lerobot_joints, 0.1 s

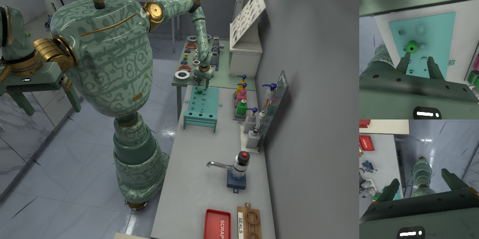R joints 158 78 -118 123 -118 147 -144, 278 -361 522, 0 0 -100, -72 -69 -1, 110. L joints 44 91 -96 114 73 -48 148, 212 472 76, 1 1 -100, 99 15 1, 45. Torso joints 456. Base. Camera 782 -453 880, -44 53 -72, 78 63 -1
{"right_j1.pos": 158.0, "right_j2.pos": 77.8, "right_j3.pos": -118.3, "right_j4.pos": 123.5, "right_j5.pos": -117.6, "right_j6.pos": 146.8, "right_j7.pos": -144.2, "right_grip.pos": 100, "left_j1.pos": 44.3, "left_j2.pos": 91.2, "left_j3.pos": -96.2, "left_j4.pos": 113.7, "left_j5.pos": 72.9, "left_j6.pos": -47.7, "left_j7.pos": 147.7, "left_grip.pos": 41, "t1.pos": 456.4, "forward.pos": 0.0, "left.pos": 0.0, "turn_left.pos": 0.0}

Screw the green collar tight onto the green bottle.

{"right_j1.pos": 157.9, "right_j2.pos": 77.8, "right_j3.pos": -118.3, "right_j4.pos": 123.4, "right_j5.pos": -117.6, "right_j6.pos": 146.7, "right_j7.pos": -144.1, "right_grip.pos": 100, "left_j1.pos": 41.6, "left_j2.pos": 91.0, "left_j3.pos": -98.5, "left_j4.pos": 113.2, "left_j5.pos": 67.1, "left_j6.pos": -43.0, "left_j7.pos": 151.8, "left_grip.pos": 41, "t1.pos": 456.4, "forward.pos": 0.0, "left.pos": 0.0, "turn_left.pos": 0.0}
